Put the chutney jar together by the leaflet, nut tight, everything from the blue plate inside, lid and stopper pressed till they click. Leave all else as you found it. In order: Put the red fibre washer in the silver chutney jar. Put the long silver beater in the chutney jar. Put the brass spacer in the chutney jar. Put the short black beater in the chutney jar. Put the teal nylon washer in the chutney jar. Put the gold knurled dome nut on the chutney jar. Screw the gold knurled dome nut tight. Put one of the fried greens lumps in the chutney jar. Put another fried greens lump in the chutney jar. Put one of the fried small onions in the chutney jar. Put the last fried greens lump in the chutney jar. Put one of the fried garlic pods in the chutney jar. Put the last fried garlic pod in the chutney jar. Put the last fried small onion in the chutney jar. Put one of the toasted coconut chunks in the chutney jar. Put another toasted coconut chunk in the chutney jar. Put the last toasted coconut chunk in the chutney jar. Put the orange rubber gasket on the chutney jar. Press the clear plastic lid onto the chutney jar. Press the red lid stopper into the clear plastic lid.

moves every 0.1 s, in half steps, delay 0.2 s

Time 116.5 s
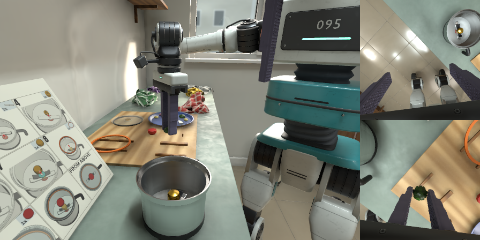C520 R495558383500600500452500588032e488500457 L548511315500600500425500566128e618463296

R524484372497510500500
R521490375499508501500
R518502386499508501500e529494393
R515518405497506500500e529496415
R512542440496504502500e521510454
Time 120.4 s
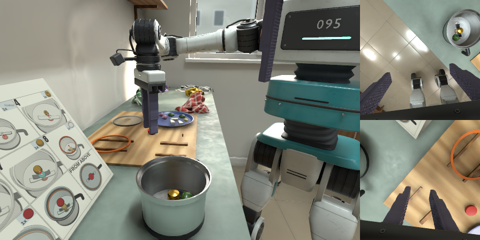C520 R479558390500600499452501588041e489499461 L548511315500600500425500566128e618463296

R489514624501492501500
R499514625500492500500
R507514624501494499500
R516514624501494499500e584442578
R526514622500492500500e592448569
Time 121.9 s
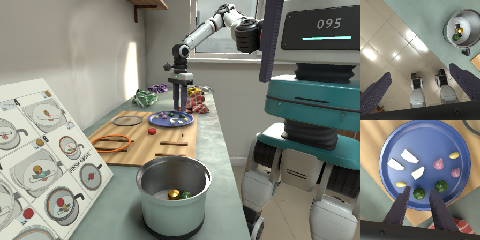C520 R503570482500600500435500576041e556461513 L548511315500600500425500566128e618463296

hold
R500500500
hold
R500506500
R499516499
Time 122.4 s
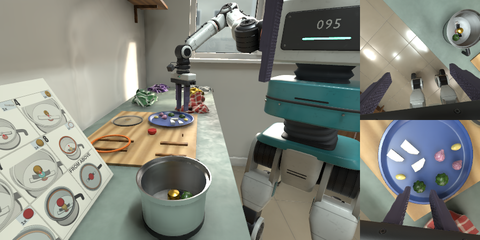C520 R505570484500600500435500576041e560461513 L548511315500600500425500566128e618463296

R499528499
R500536500
R500534500500498500497
R500526500
R499516499500500500500
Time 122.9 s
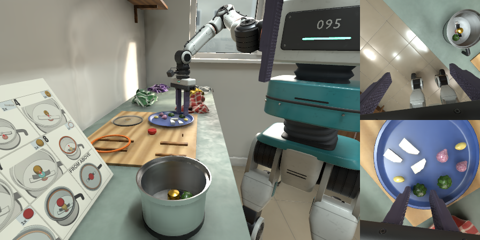C520 R505577484501600500434500575041e556462513 L548511315500600500425500566128e618463296

R500506500
hold
R500500500500500500497
hold
R500500500500500500497
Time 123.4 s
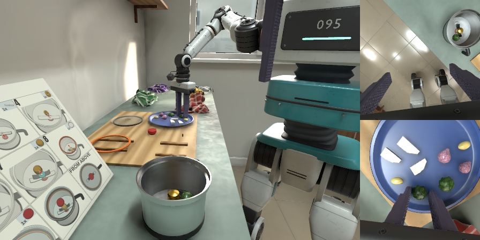C520 R505580484500600500434500575036e554464513 L548511315500600500425500566128e618463296

hold
hold
R500492500500500500497
R497482497
R485470484500502500500
R472464468500506500500e489502500
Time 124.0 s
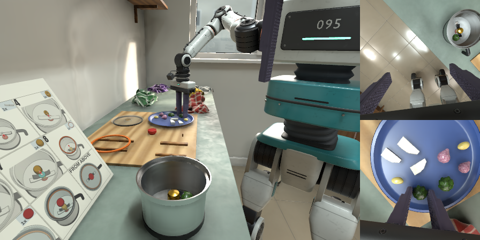C520 R505578484501600500434500575034e554464513 L548511315500600500425500566128e618463296

R450468445500508500500e459512500
R434474425500510500500e426522494
R429480409500512500500e406532486
R433482399500512500500e400536478
R441482393500512500500e400542470
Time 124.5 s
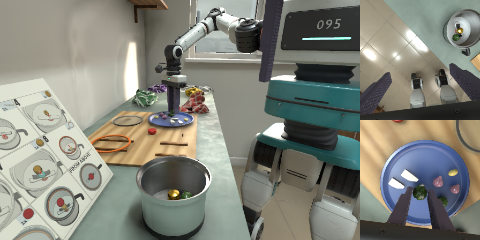C520 R492570469500600500440500580034e545465512 L548511315500600500425500566128e618463296

R448482389500512500500
R456482386499512501500
R466484384499512501500
R474484381500510503500
R483484378500510503500
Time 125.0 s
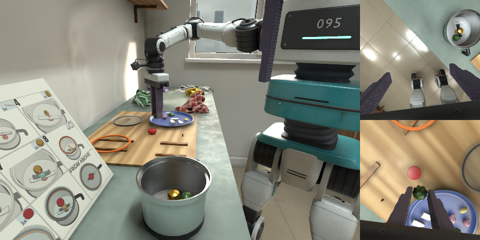C520 R478565439501600500449500586034e518477503 L548511315500600500425500566128e618463296

R491484377500510500500
R500484377500510500500
R510484378499510501500
R518484378499510501500
R525484379499510501500e462526394
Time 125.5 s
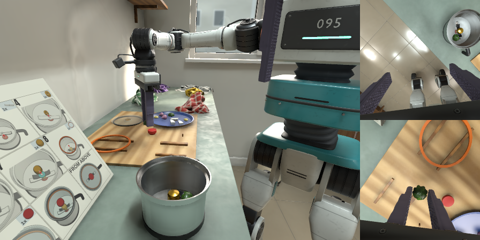C520 R475560405500600501458499591034e496492480 L548511315500600500425500566128e618463296

R534484381499510501500
R541484385499510501500
R548486386499510499500
R545486387499510499500
R541488385499510501500
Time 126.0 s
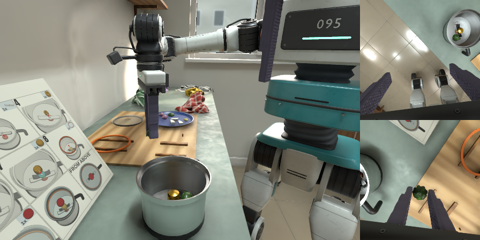C520 R484556372500600500468500595034e486500449 L548511315500600500425500566128e618463296

R534490381499510501500e517494382
R527494383499510501500e525488384
R520506399499510501500
R515524419497508500500
R504544449
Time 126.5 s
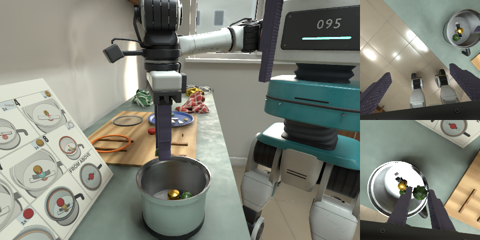C520 R494553340500600501477499597034e490500416 L548511315500600500425500566128e618463296

R494560478497502500500
R486564492
R481556496499500501500
R483540498
R490524499
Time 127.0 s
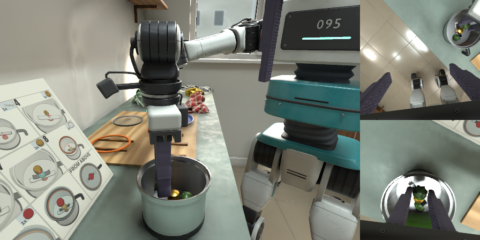C520 R494567330500600501481500598034e495505405 L548511315500600500425500566128e618463296

R494512500
hold
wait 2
R500500500500500500509
hold
hold
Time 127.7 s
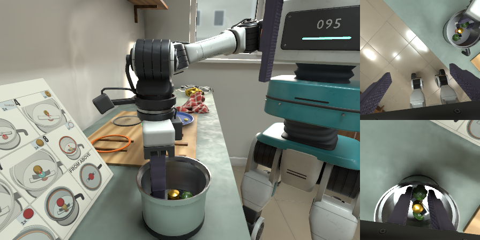C520 R492572330500600500481500598034e496507405 L548511315500600500425500566128e618463296

hold
hold
hold
R501492499
R501478499
R500456500
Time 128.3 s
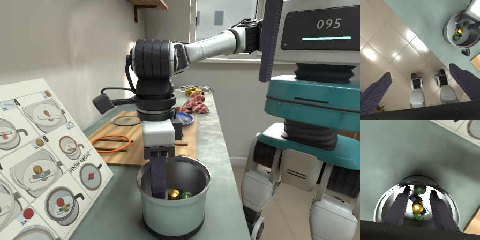C520 R492572330500600500481500598043e496507405 L548511315500600500425500566128e618463296

R499432504e490464505
R498426520
R497440544500502500500
R496464572501504499497
R492488599501506499500
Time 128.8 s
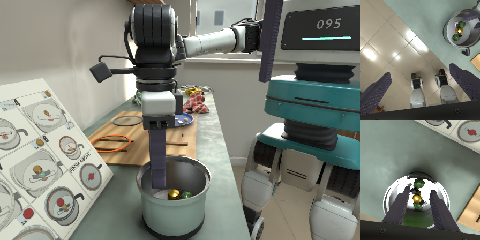C520 R492558332499600500481500598043e494501407 L548511315500600500425500566128e618463296

R493504616500506497500
R493510625501506499497
R495514626503506497500
R493516625503506497500
R493518625501508499500e510482627
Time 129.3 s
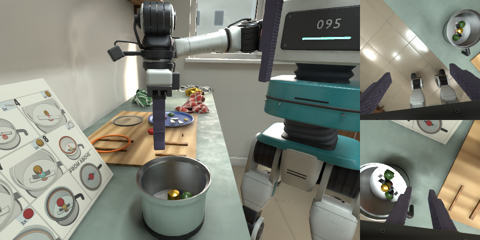C520 R490554359499600499486501599037e486502433 L548511315500600500425500566128e618463296

R493518625501508499500
R493518625501506499500
R492518623501506499497
R493516625501506499497
R495516623501506499500
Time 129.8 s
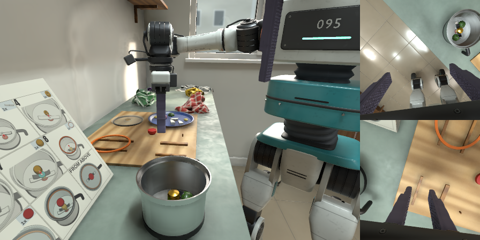C520 R488559393499600499492501600037e491497469 L548511315500600500425500566128e618463296

R493516622501506499500
R492516623503506500500
R492516623501508499500e586444572
R492516623500508500500
R493516622500506500500
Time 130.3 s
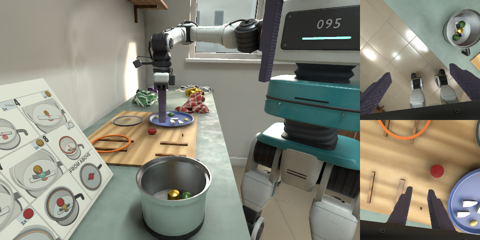C520 R486563427500600500498500600034e510481497 L548511315500600500425500566128e618463296

R493516622503506500500
R493516619503506500500
R493516613500506500500
R495512594500506500500e544490514
R497508565
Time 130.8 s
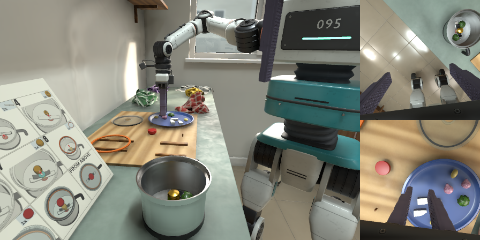C520 R484568461500600500504500600034e532468509 L548511315500600500425500566128e618463296

R497504535
R498502514
R500500503
hold
hold
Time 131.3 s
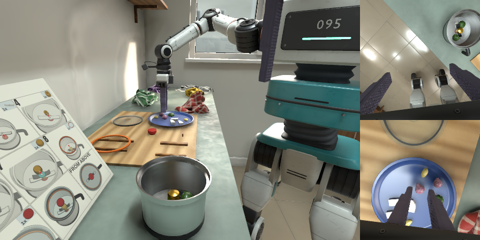C520 R483570477500600499506501600034e540467511 L548511315500600500425500566128e618463296

R500510500
R500524500503502500500
R500534500
R500536500500500500497
R500532500
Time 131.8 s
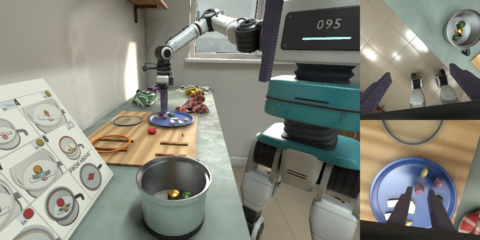C520 R483573477500600500507500600034e538467511 L548511315500600500425500566128e618463296

R500522500
R500510500
hold
R500500500500500500497
hold
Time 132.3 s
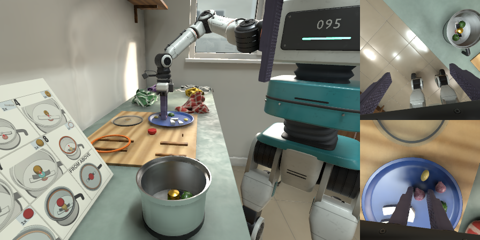C520 R483580477500600500507500600031e534469510 L548511315500600500425500566128e618463296

R500500500500500500497
hold
R500500500500500500497
hold
hold
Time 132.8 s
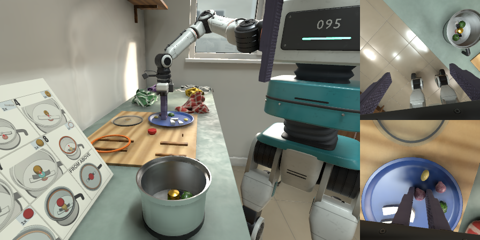C520 R483580477500600500507500600025e534469510 L548511315500600500425500566128e618463296

R500492500500500500497
R500482497
R502470480499494501500
R504464457499486501500
R509468426500476500500e484508496
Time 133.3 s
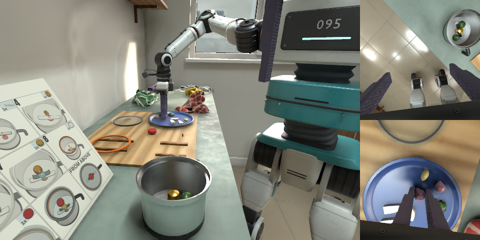C520 R483578477500600500507500600023e535468510 L548511315500600500425500566128e618463296

R512474399500466500500e463520490
R511478385500460500500
R513480381500460500500
R515480378499460499500
R514480376499458499500
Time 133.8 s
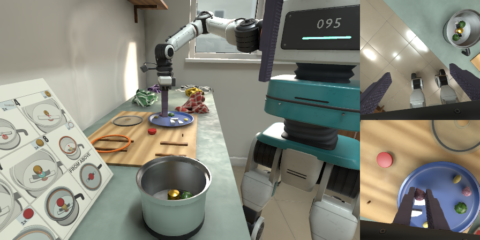C520 R485569455499600500481500598023e529471508 L548511315500600500425500566128e618463296

R512482378500458500500
R514482379500460500500
R512480378500460500500
R514480376500458500500
R514480376499458499500
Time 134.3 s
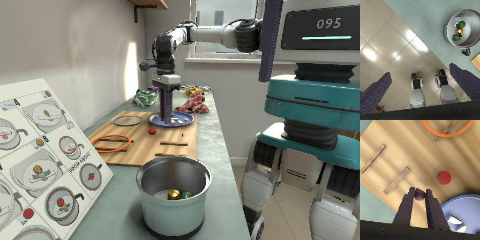C520 R489564421500600500445499584023e506484493 L548511315500600500425500566128e618463296

R512480378499460499500e446546382
R512480378499460501500e457534376
R515482378499458501500e468524372
R515482378500458500500e480516372
R512482378499460501500e491508374
